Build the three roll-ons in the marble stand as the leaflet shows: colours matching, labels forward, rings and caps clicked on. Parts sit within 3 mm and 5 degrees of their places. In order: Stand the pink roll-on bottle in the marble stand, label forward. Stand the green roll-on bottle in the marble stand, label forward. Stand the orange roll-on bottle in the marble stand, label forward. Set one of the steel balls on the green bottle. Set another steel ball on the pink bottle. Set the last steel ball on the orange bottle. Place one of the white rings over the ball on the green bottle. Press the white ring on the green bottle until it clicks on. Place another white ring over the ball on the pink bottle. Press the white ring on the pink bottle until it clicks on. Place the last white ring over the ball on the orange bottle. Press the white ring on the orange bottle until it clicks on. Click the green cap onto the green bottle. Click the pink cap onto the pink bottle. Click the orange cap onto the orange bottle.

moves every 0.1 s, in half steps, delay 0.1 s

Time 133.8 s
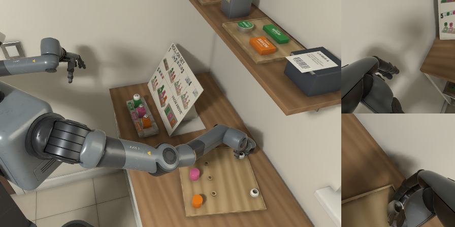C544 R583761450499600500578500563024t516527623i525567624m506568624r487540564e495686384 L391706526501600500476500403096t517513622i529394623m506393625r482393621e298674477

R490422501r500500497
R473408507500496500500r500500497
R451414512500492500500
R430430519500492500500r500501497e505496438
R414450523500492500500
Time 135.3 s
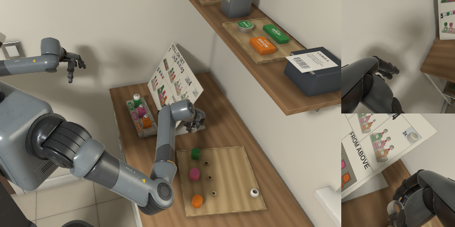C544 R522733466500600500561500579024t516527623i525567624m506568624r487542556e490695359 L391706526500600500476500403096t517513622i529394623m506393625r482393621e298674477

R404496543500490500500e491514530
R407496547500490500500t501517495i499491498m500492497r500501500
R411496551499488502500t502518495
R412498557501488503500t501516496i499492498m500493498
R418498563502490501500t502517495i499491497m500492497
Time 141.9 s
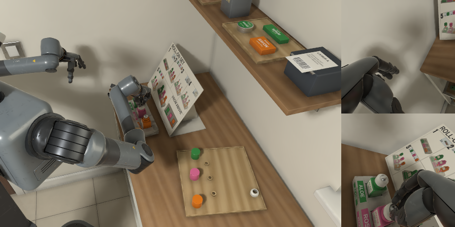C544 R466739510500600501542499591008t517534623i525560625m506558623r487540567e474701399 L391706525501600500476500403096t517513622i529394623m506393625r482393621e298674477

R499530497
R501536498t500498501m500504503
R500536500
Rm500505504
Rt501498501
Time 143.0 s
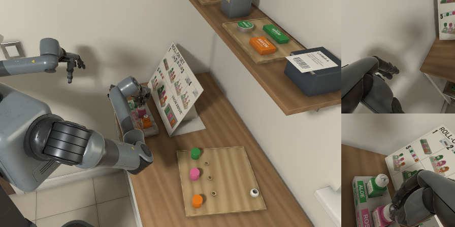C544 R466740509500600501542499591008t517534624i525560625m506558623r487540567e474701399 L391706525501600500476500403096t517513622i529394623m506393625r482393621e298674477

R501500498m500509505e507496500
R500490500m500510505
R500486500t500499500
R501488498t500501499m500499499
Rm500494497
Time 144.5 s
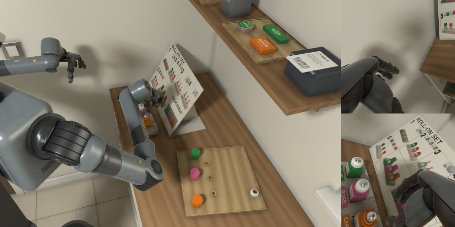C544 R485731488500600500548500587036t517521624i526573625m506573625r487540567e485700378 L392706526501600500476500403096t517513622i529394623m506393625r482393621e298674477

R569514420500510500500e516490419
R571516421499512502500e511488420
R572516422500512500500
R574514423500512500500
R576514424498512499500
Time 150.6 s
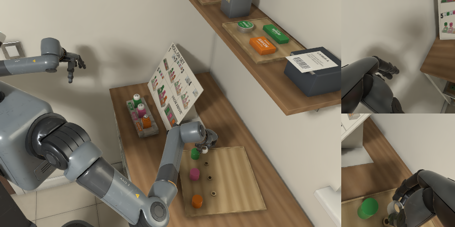C544 R534740445500600500570500571024t517527623i525567625m506568624r486542556e487691342 L391706526500600500476500403096t517513622i529394623m506393625r482393621e298674477

R417486564500488500500
R417488564500488500500
R418488563500488500500
R416488562502488501500
R418486563501488503500
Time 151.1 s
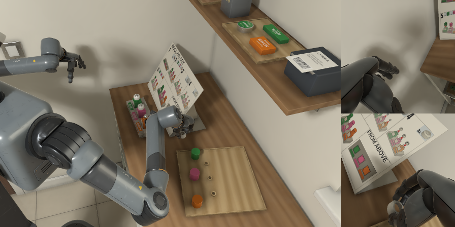C544 R511736462500600500561500579024t517527623i525567625m506568624r486542556e487696353 L391706526500600500476500403096t517513622i529394623m506393625r482393621e298674477

R417486564499488502500
R417488564500488500500
R417488564500490500500
R417490564500490500500e489512568
R415490563502490501500e487508569
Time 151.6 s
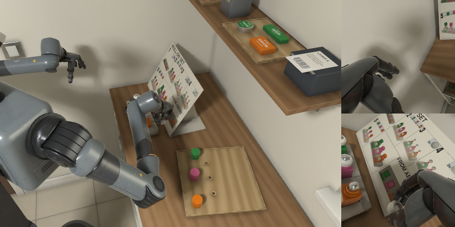C544 R488733480500600500553500585024t517527623i525567625m506568624r486542556e485701371 L391706526500600500476500403096t517513622i529394623m506393625r482393621e298674477

R423496559502494501500
R435504550500496500500
R456508534
R479504515500498500500
hold
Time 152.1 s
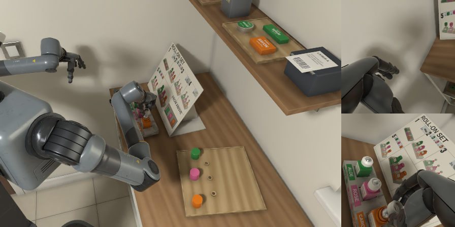C544 R473733492500600500550500587024t517527623i525567625m506568624r486542556e480703383 L391706526501600500476500403096t517513622i529394623m506393625r482393621e298674477

R502500497
hold
hold
R497516501
R496530500
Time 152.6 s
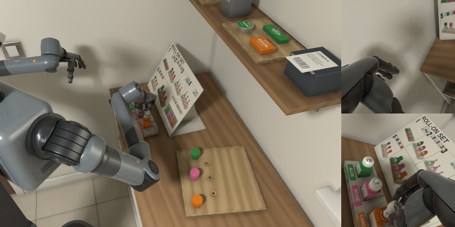C544 R473735491500600500549500587024t517527623i525567625m506568624r486542556e480703383 L391706526501600500476500403096t517513622i529394623m506393625r482393621e298674477

R498528499
R500520500
R500516500
R500516500
R500516500
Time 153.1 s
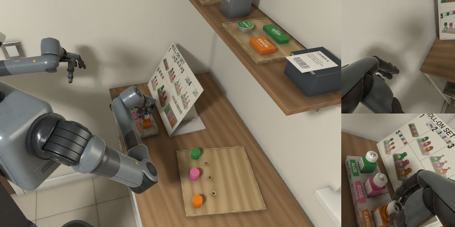C544 R473741491500600500549500587024t517527623i525567625m506568624r486542556e479704382 L391706526500600500476500403096t517513622i529394623m506393625r482393621e298674477

R500514500
R501508498
hold
hold
R500502500
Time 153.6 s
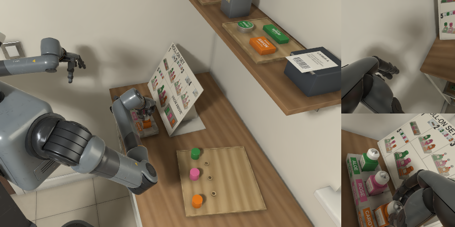C544 R473742491500600500549500587024t517527623i525567625m506568624r486542556e478705381 L391706526501600500476500403096t517513622i529394623m506393625r482393621e298674477

Rt502515496i499492498m500493497
Rt501505499i500497499m500497499
Rt500499500i500501500m500501500
Rt500499500i500501500m500501500
Rt500499500i500502500m500502500
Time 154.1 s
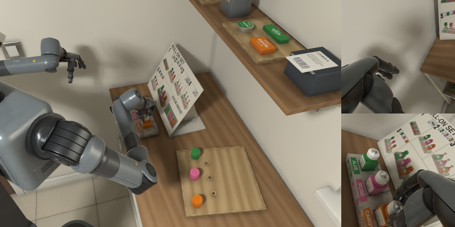C544 R473743491500600500549500587028t517525624i525568625m506569624r486542556e478705381 L391706526501600500476500403096t517513622i529394623m506393625r482393621e298674477

Rt500498500i500503500m500502500
Rt500495500i500505500m500505500r500499502
Rr500499505
Rt500497500m500502500r500499505
Rr500499505
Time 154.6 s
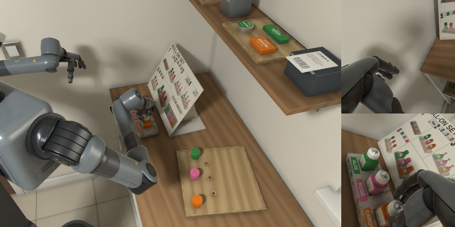C544 R473743491500600500549500587037t517520624i526573625m506574624r487541560e478705381 L391706526500600500476500403096t517513622i529394623m506393625r482393621e298674477

R500496500r500499505
R503480499r500499505
R503466499
R501472498
hold
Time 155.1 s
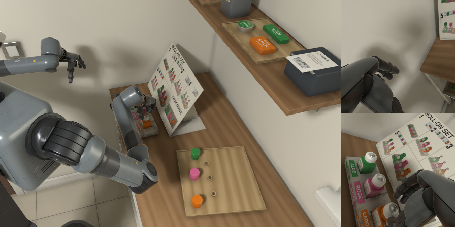C544 R473738491500600500550500587037t517520624i526574625m506574624r487540566e479704382 L391706526500600500476500403096t517513622i529394623m506393625r482393621e298674477

hold
hold
Rt500506500i499494500m500495500
Rt500512500i499489500m500489500
Rt500512500i499488500m500489500
Rt501505499i500497499m500498499
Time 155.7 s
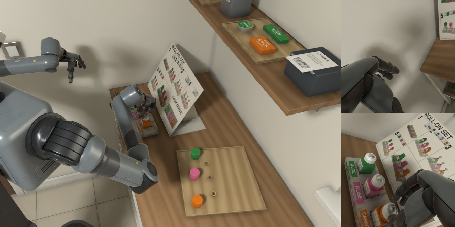C544 R473738491500600500549500587019t516529624i525564625m506565624r487540566e479704382 L391706526501600500476500403096t517513622i529394623m506393625r482393621e298674477

Rt502518494i499491497m500492497r500500498
Rt500502500i500498500m500497500r500500501
Rt501511497i499493499m500494499r500500499
Rt502520491i499488496m500490496r500500498
R500500500t500498500i500501500m500500501r500500501
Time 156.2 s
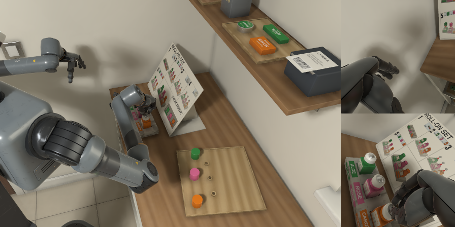C544 R473738491500600500549500587000t518544620i524555623m506557622r487540565e479704382 L391706526500600500476500403096t517513622i529394623m506393625r482393621e298674477

Rt501505498i500497499m500497499r500500499
R500502500t499488504i500504501m500506503r500500502
R499506502t499490504i500504502m500504502
R499510502
R500514500i500502501
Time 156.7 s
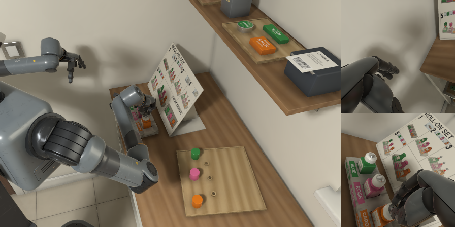C544 R473739491500600500549500587009t517534623i525560625m506560624r487540567e479704382 L391706526500600500476500403096t517513622i529394623m506393625r482393621e298674477

R501518498
R499522497
R499528497
R501534498m500502502e501502494
R501536498m500503503
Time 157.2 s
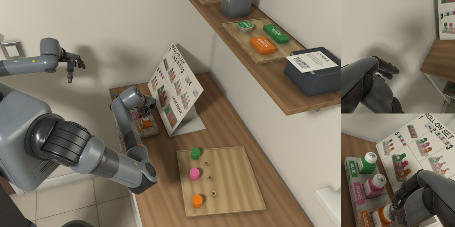C544 R473740492501600502549498587010t516533624i525561625m506558623r487540567e479704382 L391706525501600500476500403096t517513622i529394623m506393625r482393621e298674477

Rt501500500
Rm500504503
R500536496
Rm500505504
hold
R500526496m500506505
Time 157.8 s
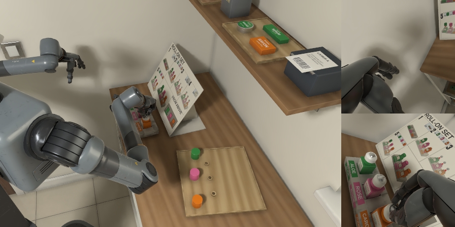C544 R473740492501600502549498587010t516533623i525561625m506558623r487540567e479704382 L391706525501600500476500403096t517513622i529394623m506393625r482393621e298674477

R500512496
R501500498
R501490498m500506504
R501488498m500507503
R501492498m500503501
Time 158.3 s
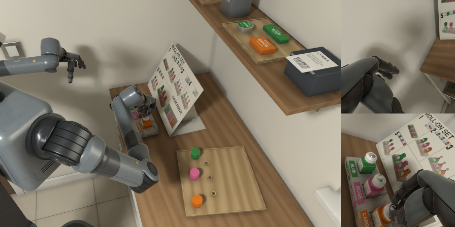C544 R473738491500600500549500587012t517533624i525561625m506563627r487540567e480704382 L391706526500600500476500403096t517513622i529394623m506393625r482393621e298674477

Rm500497498
Rm500495497 L500500500
hold
R509486493t500495500i500505500m500503499
R526462480t500490500i501510500m500510499
